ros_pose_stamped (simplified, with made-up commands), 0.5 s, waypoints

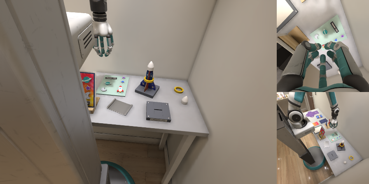R 453 -78 1067, 0 0 -100, -9 -100 0, 25, tips 0 -21 147, 19 -6 147, 12 16 147, -12 17 147, -20 -7 147. Base. Camera -218 -194 1333, 78 -10 -61, -7 -99 7
pose: {position: {x: 0.4531, y: -0.0779, z: 1.0671}, orientation: {x: 0.999, y: -0.044, z: -0.002, w: 0.002}}
gripper: {position: 0.0252}
thumb: {thumb_x: 0.0000, thumb_y: -0.0208, thumb_z: 0.1466}
index: {index_x: 0.0194, index_y: -0.0062, index_z: 0.1467}
middle: {middle_x: 0.0121, middle_y: 0.0165, middle_z: 0.1467}
ring: {ring_x: -0.0120, ring_y: 0.0165, ring_z: 0.1467}
little: {little_x: -0.0197, little_y: -0.0065, little_z: 0.1466}
base: {forward: 0.0000, left: 0.0000, turn_left: 0.000}

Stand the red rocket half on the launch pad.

pose: {position: {x: 0.5071, y: 0.0053, z: 1.0579}, orientation: {x: 0.964, y: 0.266, z: -0.002, w: 0.003}}
gripper: {position: 0.0255}
thumb: {thumb_x: 0.0000, thumb_y: -0.0211, thumb_z: 0.1469}
index: {index_x: 0.0197, index_y: -0.0062, index_z: 0.1469}
middle: {middle_x: 0.0123, middle_y: 0.0168, middle_z: 0.1468}
ring: {ring_x: -0.0123, ring_y: 0.0168, ring_z: 0.1468}
little: {little_x: -0.0202, little_y: -0.0065, little_z: 0.1469}
base: {forward: -0.0001, left: 0.0002, turn_left: 0.000}
